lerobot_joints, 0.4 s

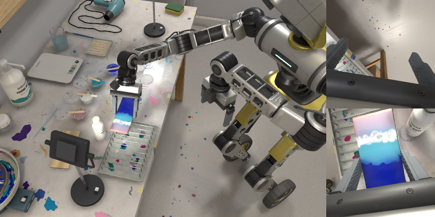R joints 62 32 -38 64 -113 83 -31, 629 -242 92, 34 36 -87, 72 -69 -1, 69. L joints 106 15 -85 93 -74 98 -101, 403 6 219, 0 0 -100, 0 100 0, 110. Torso joints 308. Camera 891 475 1029, -33 -54 -77, -85 52 -1
{"right_j1.pos": 62.1, "right_j2.pos": 32.3, "right_j3.pos": -38.0, "right_j4.pos": 64.0, "right_j5.pos": -112.9, "right_j6.pos": 82.7, "right_j7.pos": -30.5, "right_grip.pos": 63, "left_j1.pos": 105.7, "left_j2.pos": 15.4, "left_j3.pos": -85.2, "left_j4.pos": 92.8, "left_j5.pos": -74.3, "left_j6.pos": 98.1, "left_j7.pos": -100.8, "left_grip.pos": 100, "t1.pos": 307.9}

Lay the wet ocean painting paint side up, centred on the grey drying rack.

{"right_j1.pos": 64.3, "right_j2.pos": 20.6, "right_j3.pos": -41.0, "right_j4.pos": 55.5, "right_j5.pos": -119.6, "right_j6.pos": 77.5, "right_j7.pos": -27.2, "right_grip.pos": 59, "left_j1.pos": 105.7, "left_j2.pos": 15.4, "left_j3.pos": -85.2, "left_j4.pos": 92.8, "left_j5.pos": -74.3, "left_j6.pos": 98.0, "left_j7.pos": -100.8, "left_grip.pos": 100, "t1.pos": 308.3}
